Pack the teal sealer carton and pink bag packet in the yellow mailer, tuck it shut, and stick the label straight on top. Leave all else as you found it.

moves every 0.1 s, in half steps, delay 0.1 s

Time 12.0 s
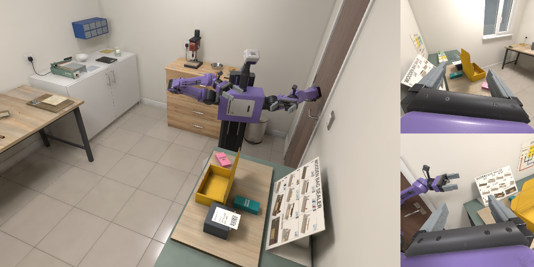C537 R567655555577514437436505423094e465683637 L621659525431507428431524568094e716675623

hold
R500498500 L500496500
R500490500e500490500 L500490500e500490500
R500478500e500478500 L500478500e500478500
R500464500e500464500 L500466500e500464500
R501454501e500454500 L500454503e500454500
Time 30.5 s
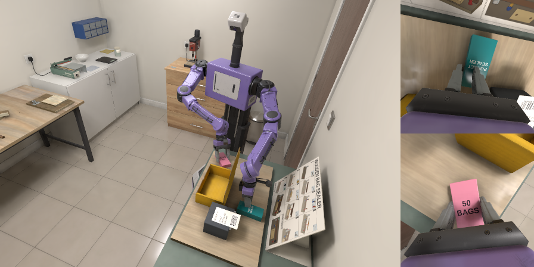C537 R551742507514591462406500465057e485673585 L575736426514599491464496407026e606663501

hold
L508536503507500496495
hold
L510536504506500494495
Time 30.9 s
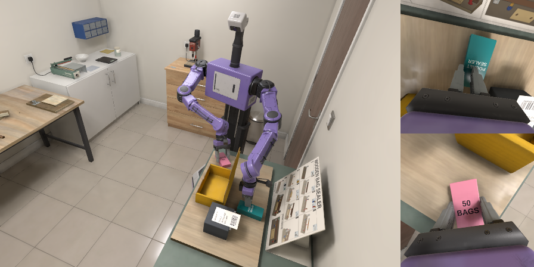C537 R551742507514591462406500465057e485673585 L575736426513599491464496407019e606663501

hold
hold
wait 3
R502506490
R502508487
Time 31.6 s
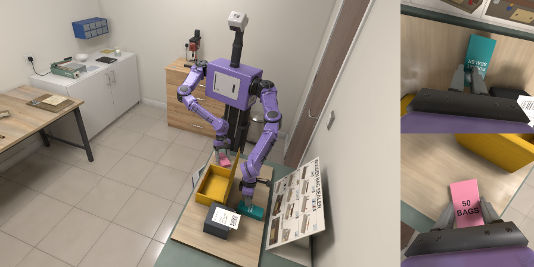C537 R551742507514591462406500465057e485673585 L575736426514599491464496407019e607663501

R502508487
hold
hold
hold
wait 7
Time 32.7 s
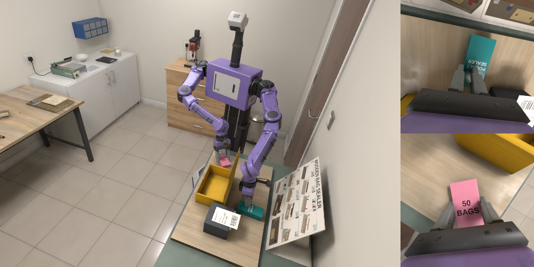C537 R551742507514591462406500465057e486673585 L575736426514599491464496407019e607663501

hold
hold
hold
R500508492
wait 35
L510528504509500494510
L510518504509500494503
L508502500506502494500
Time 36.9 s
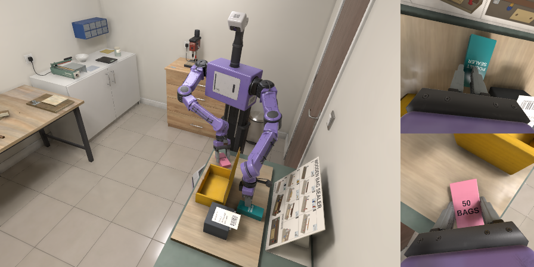C537 R551742506514591461406500465057e486673585 L575736426514599491464497407022e606663501

L509486494503502494505
L510472490497502494500
L510462485493502496530
L509466477486502497500
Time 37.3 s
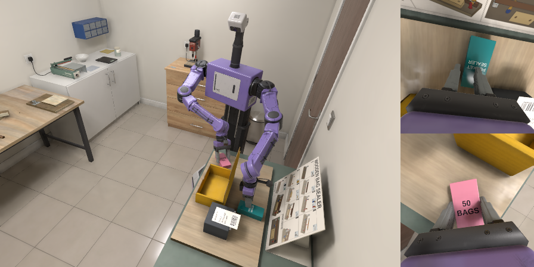C537 R551742506514591462406500465057e486673585 L576735425516598492463499407033e607661501

L509478472483502497515
L509488469483502497500
L510494470483502497506
L507496476
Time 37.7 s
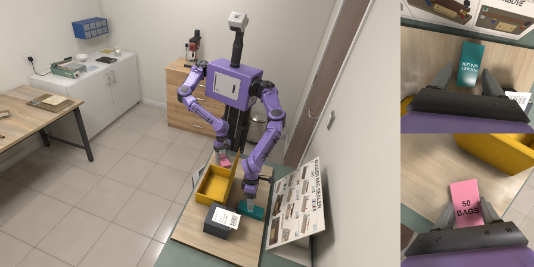C537 R551742506514591462406500465057e486673585 L578730421517597484462492408068e610659500

L504498485490502498500
L503500492
hold
hold
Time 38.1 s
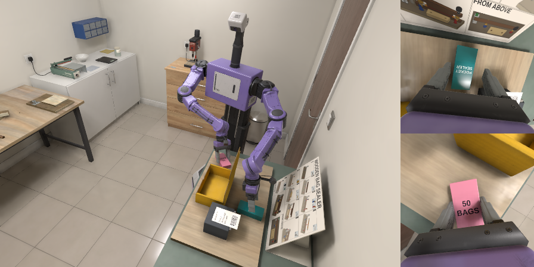C537 R551742506514591462406500465057e486673585 L579729418518596478461486409074e611658500

hold
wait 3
L500504497
hold
hold
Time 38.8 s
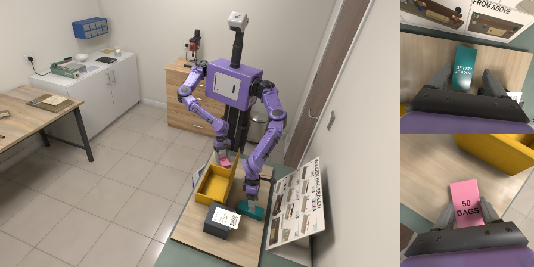C537 R551742506514591462406500465057e486673585 L579729418518596477461486409074e611658500

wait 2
L500508500
L500516500
L501532499
L501542499
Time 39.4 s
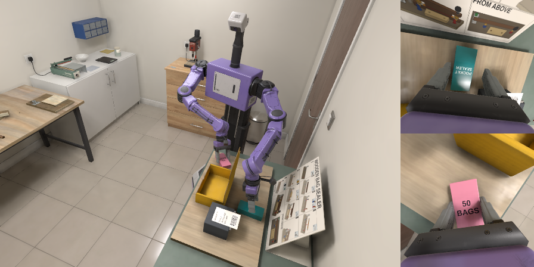C537 R551742506514591462406500465057e486673585 L579730418518596478461486409074e611659501

L501550499
L501550499500498500495
L501542499
L500532500500500500495
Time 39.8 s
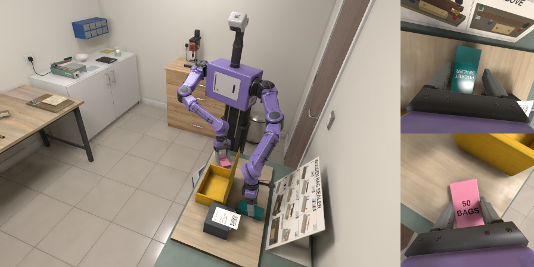C537 R551742506514591462406500465057e486673585 L579738418518596478461486409071e608663501

hold
L500508500500500500495
hold
L499502499500500500495
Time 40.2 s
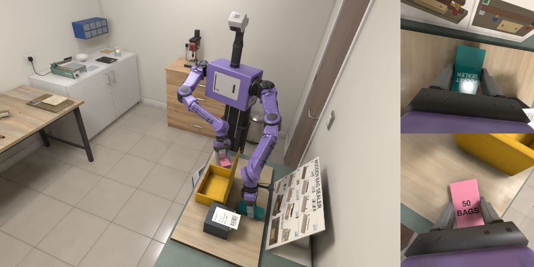C537 R551742506514591462406500465057e486673585 L579741418518596478461486409061e606665501

hold
L499502499500500500495
hold
hold
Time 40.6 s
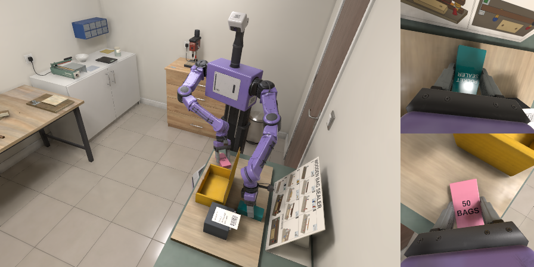C537 R551742506514591462406500465057e486673585 L579742418518596478461486409057e606665502

R500498500 L501492499
R497486500500502500500 L500480500
R487468504500506500500 L501460504500504500500
R473446510500514500500 L503440517500508500500
R447432523500526500500 L507420535499516499500
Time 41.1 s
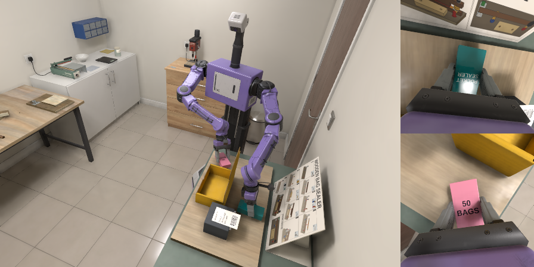C537 R550739505513591462406500467057e485672585 L579738418518596478461486409057e608663501

R423424533500538500500e433460526 L508406557499524499500
R393424542500552500500 L512398578499534499500e630446519
R373426551500564500500 L511394595500542500500
R359428556500570500500 L513390608500546500500
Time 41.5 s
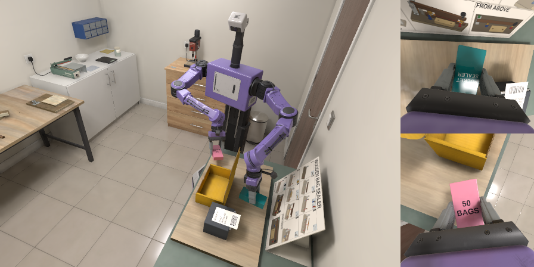C537 R537728511505591459401500488057e475665588 L581724427515595474448485416057e624654501

R355428560500572500500 L510388616500550500500
R354428562499572501500 L507390622499552499500
R355430560500572503500 L503394626500554497500
R368436556501568501500 L494402629500556497500
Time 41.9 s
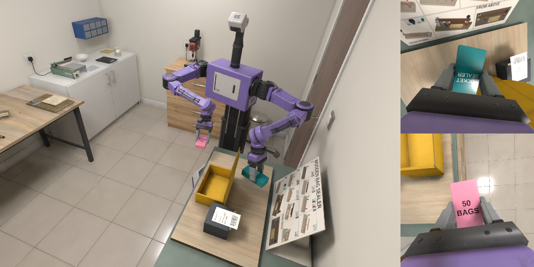C537 R514716520489591460404500528057e461657599 L582705445507595469427485434057e645648509

R383444549501560501500 L483412634500556497500
R410456540500546500500 L467430638499558499500
R436470529500532500500 L453446641499562499500
R463482516500518500500 L433466638499566499500
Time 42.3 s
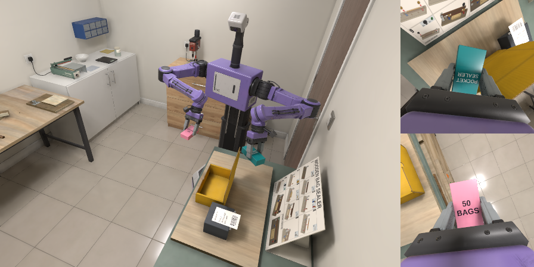C537 R496707528476591466418500557057e453650609 L580692467498595467409485461057e657648517

L415484630499572496500
L395504616499576496500
L378520602499580496500
L363534586499582499500e423486447
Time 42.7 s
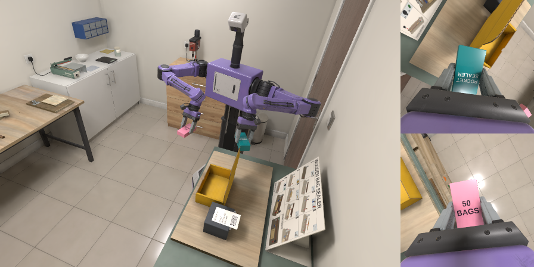C537 R493705530474591467421500562057e452649611 L566689488488594469401487499057e657647517

L356544573499584499500e409486444
L363548560499578501500e403494449
L378546546499570501500e409496458
L408536534499554501500e428504469
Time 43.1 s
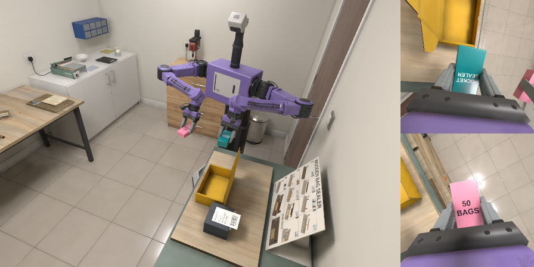C537 R492706530474591467421500562057e452649611 L544696500476594476410489543057e643644508

L433526523499538501500e444502479
L463514514500522500500e469504488
hold
hold
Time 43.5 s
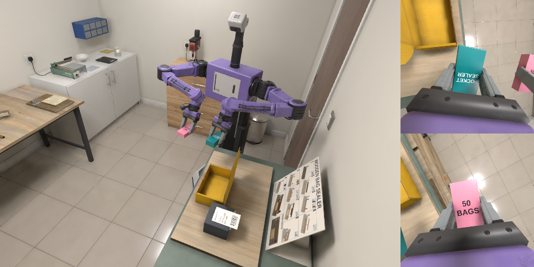C537 R492706530475591467421500562057e452649611 L533700504472594481422489561057e632644504

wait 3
R500498503
R500498506 L499498501
R500496508 L499496501
hold
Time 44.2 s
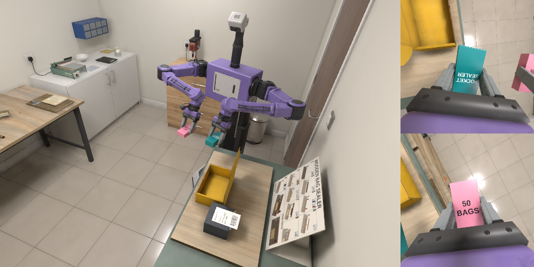C537 R492705530475591467421500562057e451649611 L533701504472594482422489562057e632644504

hold
hold
hold
B500500499
B500500494
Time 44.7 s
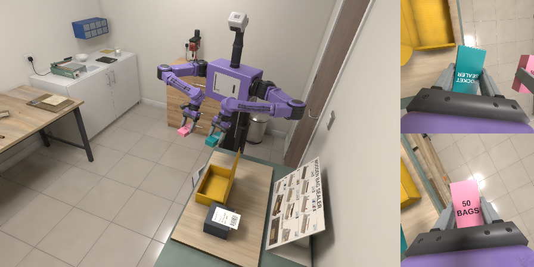C537 R492705531475591467421500562057e451648612 L533700504472594482422489562057e631644504

B499500485
B498500473
B497500463
R499498504500502500500 L497498503 B496500454
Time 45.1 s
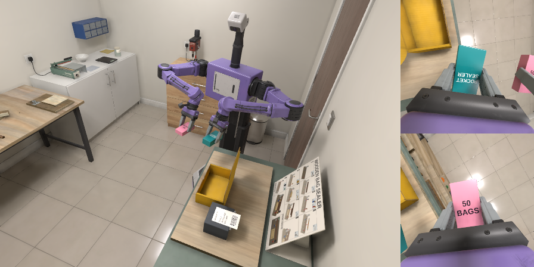C537 R489705535473591469424500565057e451648616 L528700506471594483425488565057e628644502

B496500446
B495500438
R499500501 B495500431
B494500425
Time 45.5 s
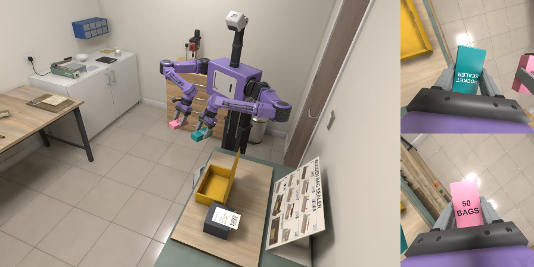C537 R477705550468591473435500576057e452648634 L511700515469594488436489576057e611644497

L500498503 B493500418
R499498504 L499498504 B493500414
B493500410
B493500408
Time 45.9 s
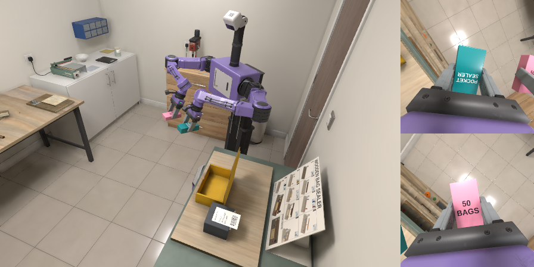C537 R464705574463591481453500589057e458648661 L490700533467594495454489588057e585644493

B492500407
B492500407
B492500407
B492500410
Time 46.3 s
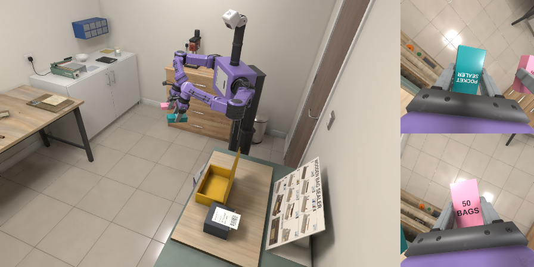C537 R457705604460591490476500597057e472648690 L472700558467594503476489597057e554644496

B492500413
B493500418
B494500423
R501500499 B494500430
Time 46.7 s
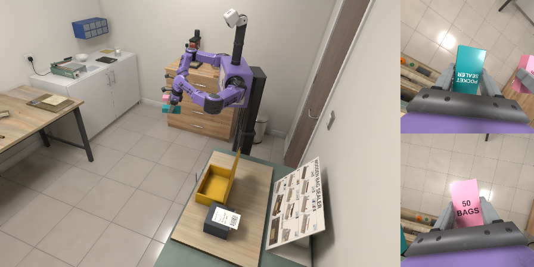C537 R458705633459591500499500600057e492648713 L462700585468594510499489599057e526644506

B494500438
B495500446
R503498497 L503498497 B496500454
B497500464
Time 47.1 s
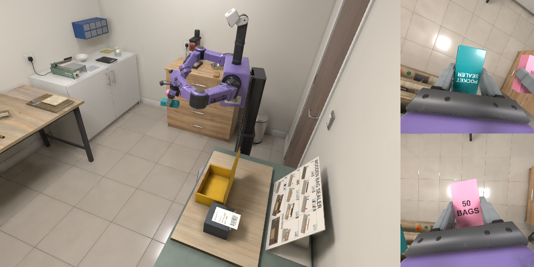C537 R462705653459591507516500599057e510648727 L458700605470594515515489598057e508644517

B497499475
R500498497 L500500497 B498499485
R499498496 L500498494
B503499502
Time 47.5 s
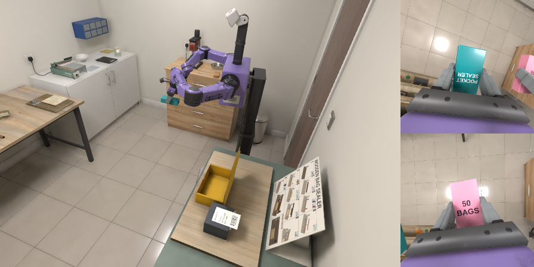C537 R464705661460591509522500598057e519648732 L458700613471594517522489597057e500644523

B508499509
L500500500 B513500515
B518500523
R497502500 L497502500 B523500529
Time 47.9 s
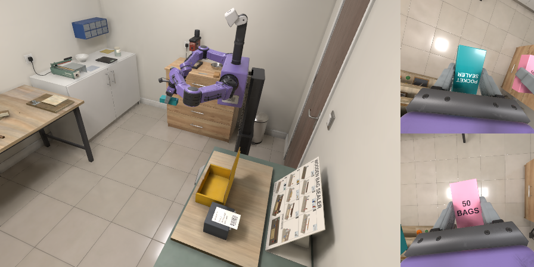C537 R461705660459591509521500598057e516648732 L455700611471594517521489597057e498644523

R500500497500498500500 B528501534
L499500499 B533501541
B538502547
B543502550
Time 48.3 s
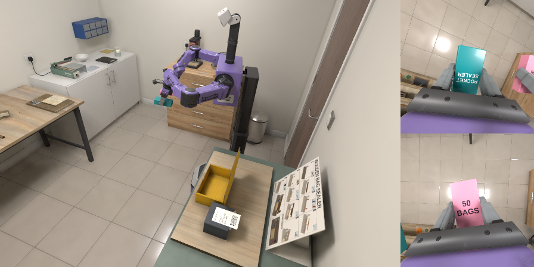C537 R448705653459591506513500599057e499648730 L445700605470594515514489598057e495644520

R497502497 L499500499 B547503555
B552504557
B556505561
B560505562
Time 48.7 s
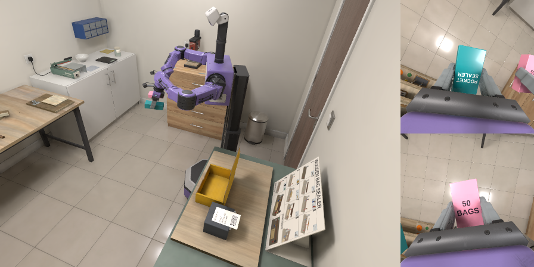C537 R427705638458591500500500600057e469648722 L431700590468594511500489599057e492644513

L499500496 B563505563
B566506565
B569506568
B572507568
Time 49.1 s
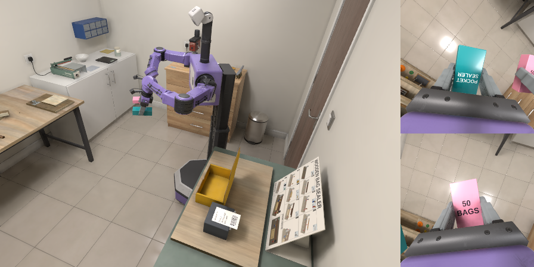C537 R403705614459591492482500598057e431648704 L415700567467594505483489598057e489644502

B575507568
B577507570
B578507570
B580507571
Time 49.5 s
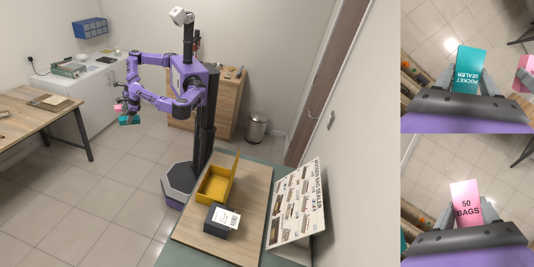C537 R380705581462591485463500593057e390648676 L401700538466594498464489593057e487644490

R501498499 B581507573
B582507573
B582507575
B583507575
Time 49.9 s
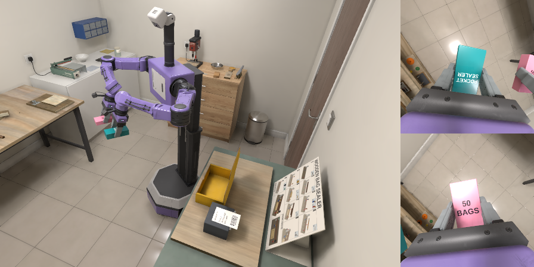C537 R362705543466591477444500583057e353648638 L393700505468594491445489583057e486644476

B582507575
B582507574
B581506572
B580506570
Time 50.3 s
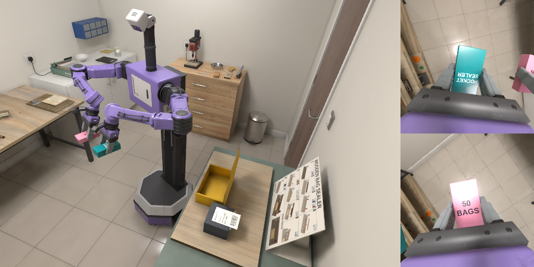C537 R354705500472591470427500569057e323648590 L392700469470594484428489569057e490644462

B578505569
B577505568
B575505566
B573505565
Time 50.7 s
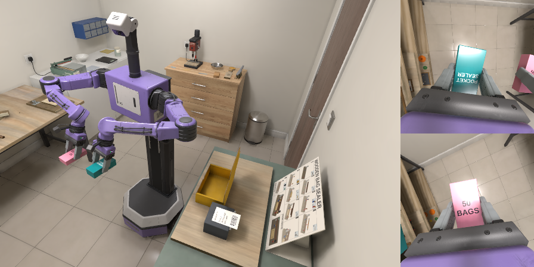C537 R354705459478591465415500553057e306648541 L397700437474594479416489553057e495644449

B570504562
B567504558
L500498503 B564503556
B560503554
